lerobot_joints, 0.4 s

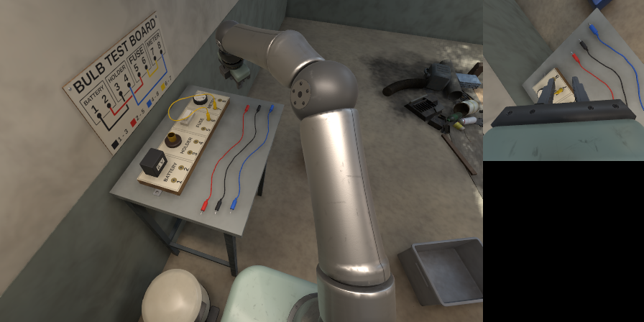R joints -24 51 25 60 -38 53 -89, 673 411 995, 43 9 -90, -53 -78 -33, 34. Torso joints 503. Camera 1 172 1504, 55 18 -81, 31 -95 0
{"j1.pos": -24.1, "j2.pos": 50.9, "j3.pos": 24.6, "j4.pos": 59.6, "j5.pos": -37.5, "j6.pos": 52.6, "j7.pos": -88.7, "grip.pos": 31, "t1.pos": 503.0}

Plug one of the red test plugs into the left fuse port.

{"j1.pos": -27.1, "j2.pos": 48.8, "j3.pos": 18.9, "j4.pos": 67.7, "j5.pos": -48.3, "j6.pos": 44.8, "j7.pos": -90.5, "grip.pos": 31, "t1.pos": 503.0}
